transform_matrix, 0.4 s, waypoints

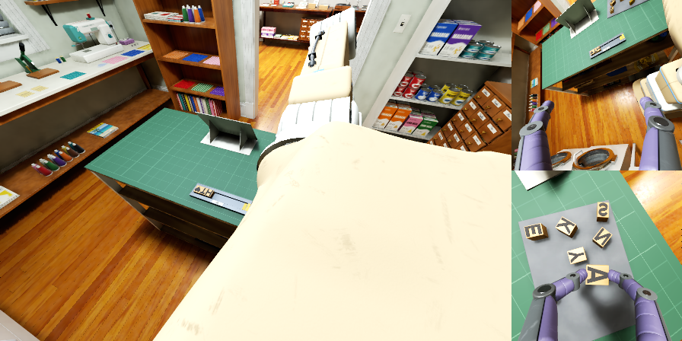R 39 -697 938, 28 -25 -93, -57 -82 5, 27, tips 0 -21 145, 0 23 146. L 288 45 1251, 26 -58 -77, -88 19 -43, 126, tips 0 75 146, 0 -74 147. Base. Head -70 50. Camera 39 -75 1505, 22 -60 -77, -94 -34 0
right matrix: 0.770 -0.575 0.277 0.039 -0.521 -0.817 -0.246 -0.697 0.367 0.045 -0.929 0.938; gripper: 0.027; thumb: 0.000 -0.021 0.145; index: 0.000 0.023 0.146
left matrix: -0.398 -0.881 0.255 0.288 -0.791 0.189 -0.582 0.045 0.465 -0.434 -0.772 1.251; gripper: 0.126; thumb: 0.000 0.075 0.146; index: 0.000 -0.074 0.147
base: 0.000 0.000 0.000
head: -1.222 0.873

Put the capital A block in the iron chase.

right matrix: 0.181 -0.979 0.089 0.126 -0.926 -0.201 -0.321 -0.596 0.332 -0.024 -0.943 0.937; gripper: 0.012; thumb: 0.000 0.005 0.133; index: 0.000 -0.015 0.126
left matrix: -0.399 -0.881 0.255 0.289 -0.790 0.188 -0.584 0.045 0.466 -0.434 -0.771 1.251
